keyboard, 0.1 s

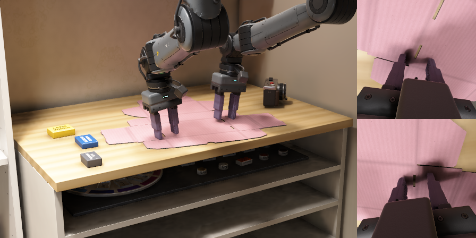R 131 508 1689, -12 99 -6, 86 13 49, 40. L -39 508 1537, 11 99 8, 86 -13 49, 41. Base. Camera 527, 0 29 96, 100 1 0

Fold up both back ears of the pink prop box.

R> d1 s5 L> d8 s11 x1
